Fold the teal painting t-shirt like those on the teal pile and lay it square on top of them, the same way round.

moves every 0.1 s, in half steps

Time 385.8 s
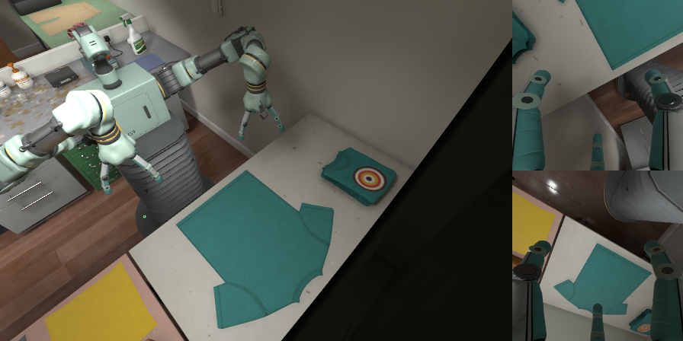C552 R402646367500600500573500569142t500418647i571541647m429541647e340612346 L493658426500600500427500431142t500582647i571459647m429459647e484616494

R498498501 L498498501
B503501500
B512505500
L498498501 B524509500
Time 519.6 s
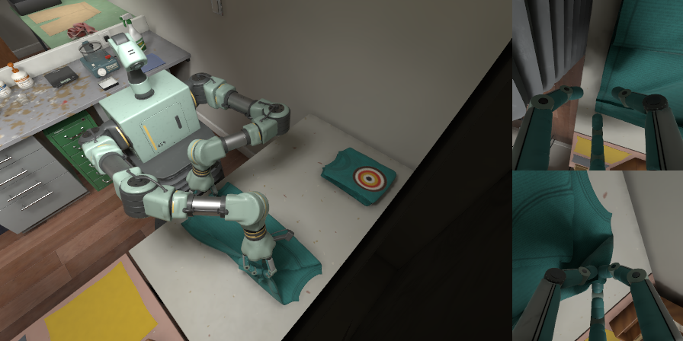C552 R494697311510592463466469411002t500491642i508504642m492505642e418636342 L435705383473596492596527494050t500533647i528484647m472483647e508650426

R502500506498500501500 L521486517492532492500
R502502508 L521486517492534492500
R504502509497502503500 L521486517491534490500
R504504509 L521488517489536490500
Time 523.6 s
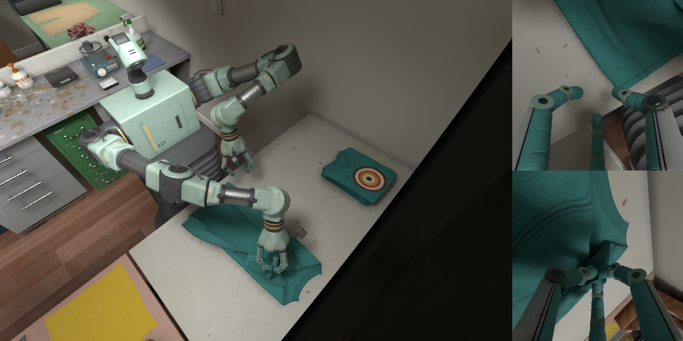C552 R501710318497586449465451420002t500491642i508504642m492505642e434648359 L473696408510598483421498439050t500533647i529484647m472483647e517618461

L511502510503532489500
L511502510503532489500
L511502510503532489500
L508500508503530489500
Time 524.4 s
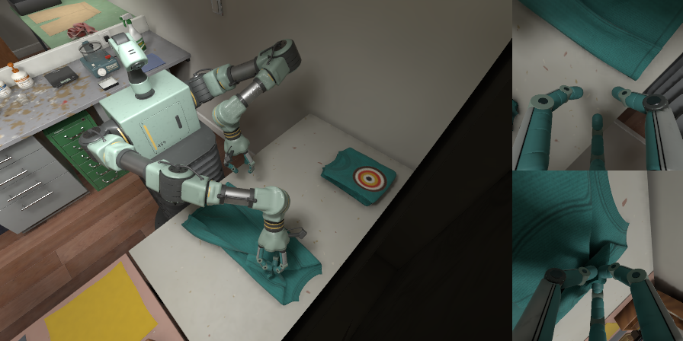C552 R501710318497586449465451420002t500491642i508504642m492505642e434648359 L477698411516597483405511471050t500533647i529484647m472483647e516616464

hold
hold
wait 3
R494496502
L496496499
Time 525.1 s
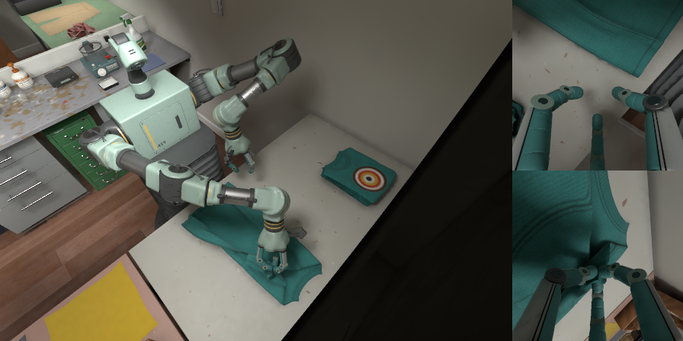C552 R501710318497586449465451420002t500491642i508504642m492505642e434648359 L478698411517597482404512476050t500533647i529484647m472483647e517615465

R492496502
hold
hold
hold
R496496501
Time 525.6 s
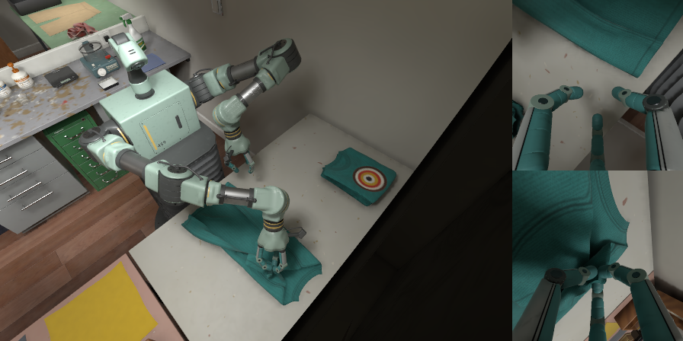C552 R501710318497586449465451420002t500491642i508504642m492505642e434647359 L477698411517597482404512476050t500533647i529484647m472483647e516615464

R499496502
R502496506501500498500
R504496509503498495500
R507496511504496493500
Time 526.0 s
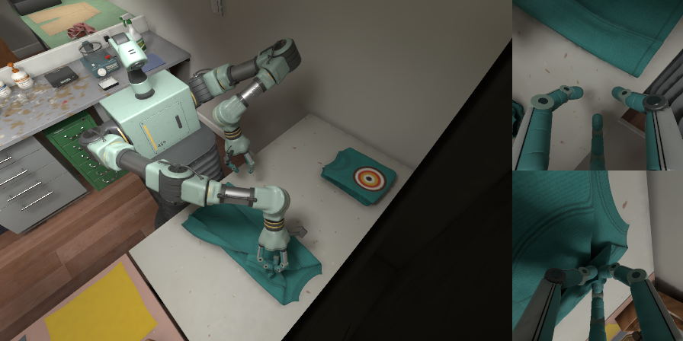C552 R502710319498587450465453419002t500491642i508504642m492505642e434648359 L477698411517597482404512476050t500533647i529484647m472483647e516615464

R509496510506496492500
R509496512506496490500
R512498513506496490500
R512498513506496490500
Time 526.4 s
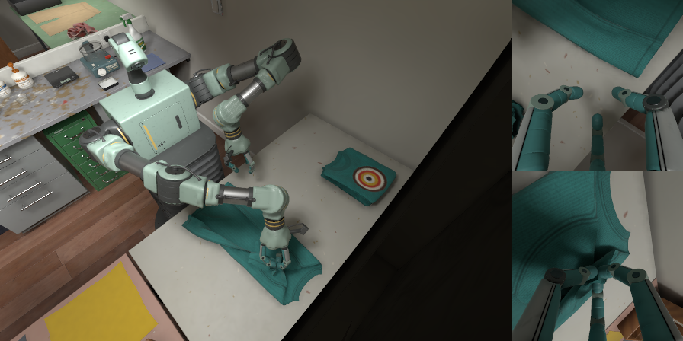C552 R505710321504588453465457417002t500491642i508504642m492505642e433647358 L477698411517597482404512476050t500533647i529484647m472483647e516615465

R512500513506496492500
R509502512506496492500
R507502511505496495500
R504500509503498495500
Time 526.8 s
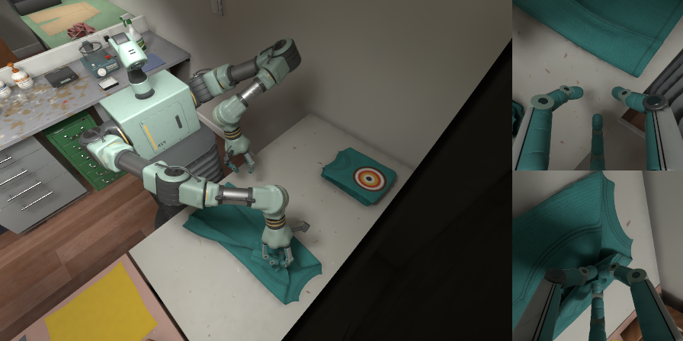C552 R507711323508589456465461415002t500491642i508504642m492505642e432647357 L477698411517597482404512476050t500533647i529484647m472483647e516615465

hold
R499498504501500498500
R497498503
hold
hold
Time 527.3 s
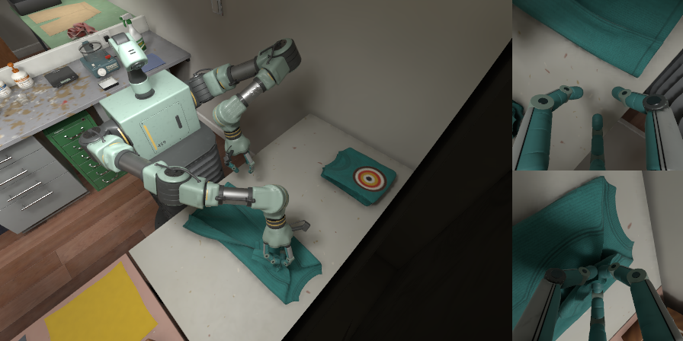C552 R508711324509590457465462414002t500491642i508504642m492505642e432648357 L477698411517597482404512476050t500533647i529484647m472483647e516615465

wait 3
R497498503
R499500504
R502504508
R504508509
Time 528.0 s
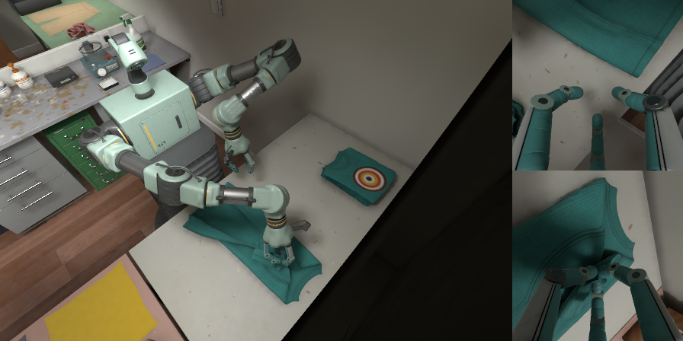C552 R509712324509590457464462414002t500491642i508504642m492505642e433648358 L477698411517597482404512476050t500533647i529484647m472483647e516615465

R504508509
R502506508
R502500506
R503496505i473485478
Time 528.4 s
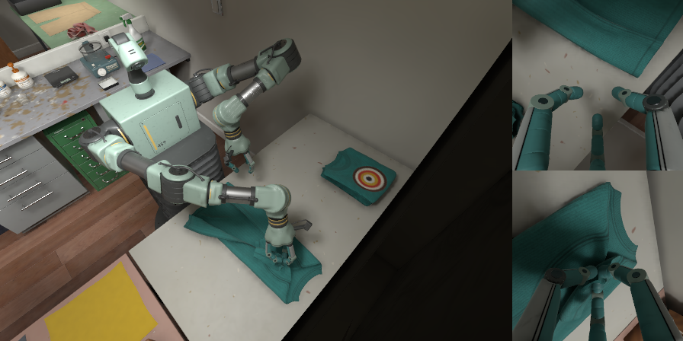C552 R510713325509590457465462414002t500491642i508504642m492505642e434650360 L477698411517597482404512476050t500533647i529484647m472483647e516615465

R505494505
R505494505t500518488i475486480m525485479
R503496505t500515491i479488484m522487483
R504496507t500514492i481489486m520489485
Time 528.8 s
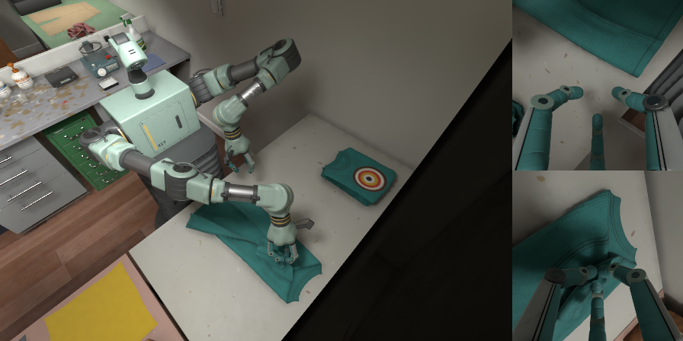C552 R512713326509590457465462414003t500490642i508504642m492504642e436651363 L477698411517597482404512476050t500533647i529484647m472483647e516615464

R503494505t500509496i486493492m514492491
R503494505t500497501i500501500m501500500
R503494505t500489504i510506504m491506504
R503496505t500488504i511508504m489507504
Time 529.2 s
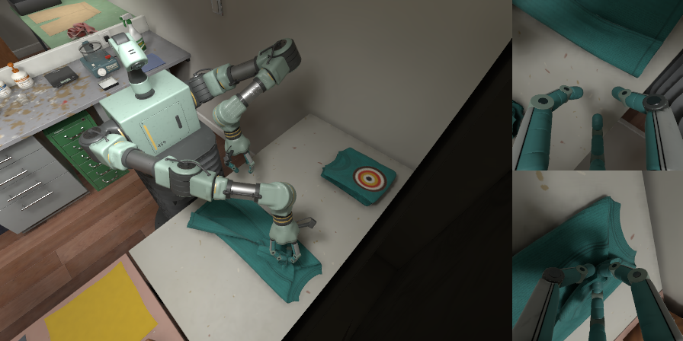C552 R513712327509590457465463414013t500484645i512506644m488507645e438652367 L477698411517597482404512476050t500533647i529484647m472483647e516615464

R503494505t500487503i514509504m486509504
R502494506t500493501i507505502m492505502
Rt500497500m497502500
hold
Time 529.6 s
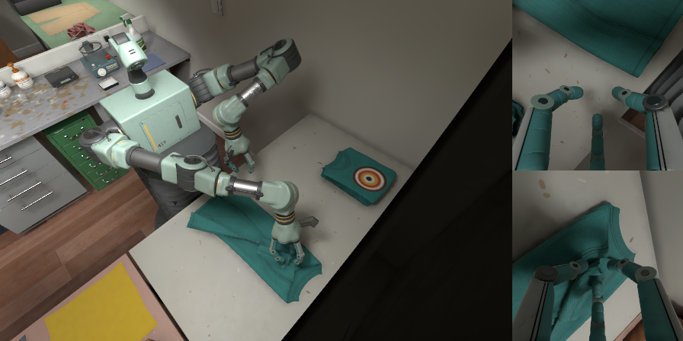C552 R515712327509590457465463414034t500475647i521513647m478513647e441655373 L477698411517597482404512476050t500533647i529484647m472483647e516615464

hold
R492498502
hold
Ri501500500m499500500
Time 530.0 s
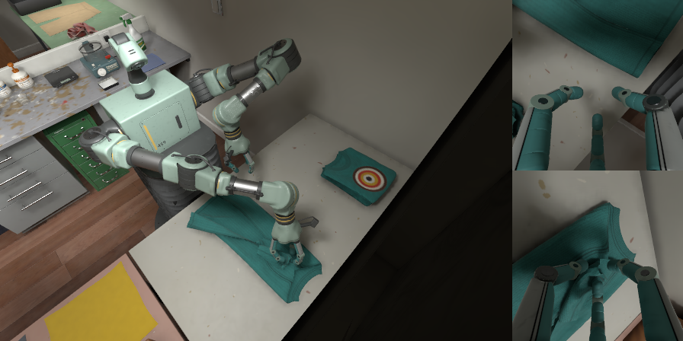C552 R515712327510590457465463414034t500475647i521513647m479512647e442656374 L477698411517597482404512476050t500533647i529484647m472483647e516615464

R493494504t500498500i502501500m498501500
R495494505t500499500i501500500m499500500
Rt500495500i504502500m496502500 Le498496499
hold
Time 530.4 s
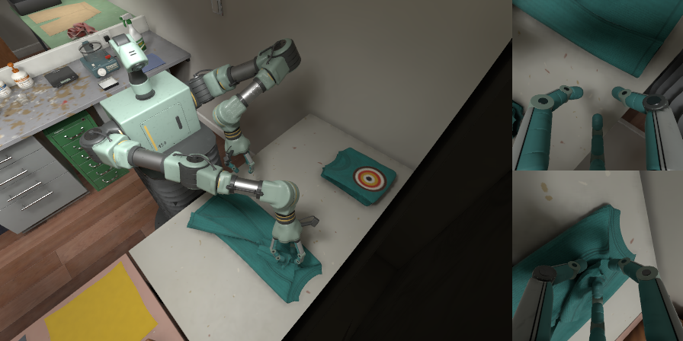C552 R516712328510590457465463414039t500472647i524514647m476513647e443657376 L477698411517597482404512476050t500533647i529484647m472483647e516616465

Rm497502500
R490494503500500500500
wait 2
R492498502
hold
R492496502e493496483
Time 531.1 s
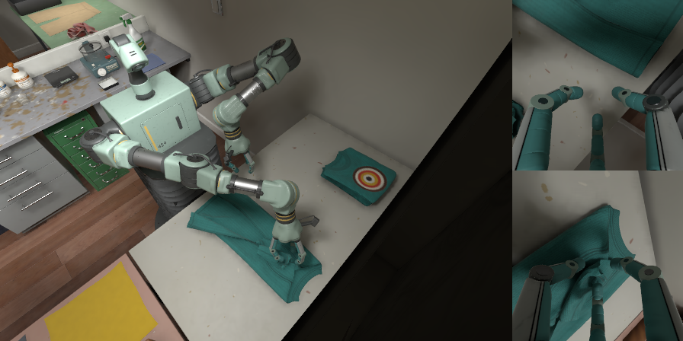C552 R516712327510590457465462414044t500470647i526515647m474515647e443657377 L477698411517597482404512476050t500533647i529484647m472483647e516615465

R490490501503498497500
R485482500507496494500t500498500i502501500m498501500
R479476499512494489500
R475470500515492486500t500497500i503502500m497502500
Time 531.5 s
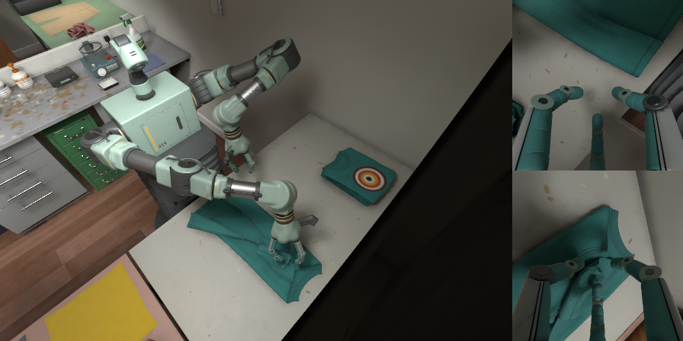C552 R515710327513590459465466413047t500469647i527516647m473515647e438651365 L477698411517597482404512476050t500533647i529484647m472483647e516615465

R473468499517490485500
R473470499519490485500t500497500i502501500m498502500
R469470494521490484500t500498500
R464474491520490482500t500497500i503501500m497501500
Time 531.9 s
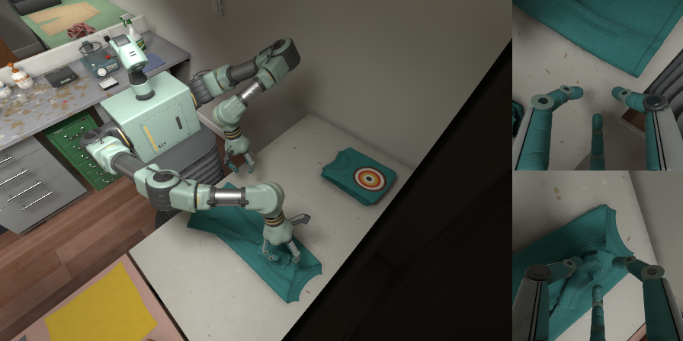C552 R511705327523592470468478408052t500465647i529517647m471517647e427644350 L477698411517597482404512476050t500533647i529484647m472483647e516615465

R461476485520488482500m498501500
R457480485520488482500t500497500i503502500m497501500
R456484483521488484500m498501500
R454488483521490484500t500497500i502502500m497501500
